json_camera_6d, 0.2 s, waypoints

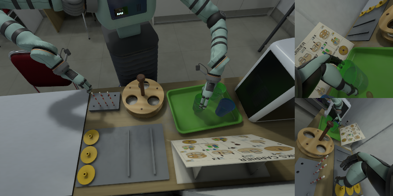R -287 -45 659, 4 52 85, 86 42 -30, 28, tips 13 20 104, 20 60 105, 6 60 105. L 281 12 732, 4 53 85, 28 -82 50, 69, tips 13 1 105, 18 -82 105, 4 -79 105. Base. Camera 756, -4 -53 -85
{"right": {"position": [-0.287, -0.045, 0.659], "rotation": [0.511, -0.742, 0.433, 0.859, 0.417, -0.298], "gripper": 0.028, "thumb": [0.013, 0.020, 0.104], "index": [0.020, 0.060, 0.105], "middle": [0.006, 0.060, 0.105]}, "left": {"position": [0.281, 0.012, 0.732], "rotation": [-0.960, -0.216, 0.178, 0.277, -0.821, 0.499], "gripper": 0.069, "thumb": [0.013, 0.001, 0.105], "index": [0.018, -0.082, 0.105], "middle": [0.004, -0.079, 0.105]}, "base": [0.000, 0.000, 0.000]}

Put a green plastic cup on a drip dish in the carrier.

{"right": {"position": [-0.287, -0.045, 0.660], "rotation": [0.511, -0.743, 0.433, 0.859, 0.417, -0.298], "gripper": 0.028, "thumb": [0.013, 0.019, 0.104], "index": [0.020, 0.060, 0.105], "middle": [0.005, 0.060, 0.105]}, "left": {"position": [0.249, 0.006, 0.714], "rotation": [-0.973, -0.173, 0.151, 0.227, -0.832, 0.507], "gripper": 0.054, "thumb": [0.013, -0.017, 0.107], "index": [0.018, -0.071, 0.107], "middle": [0.004, -0.071, 0.105]}, "base": [0.000, 0.000, 0.000]}
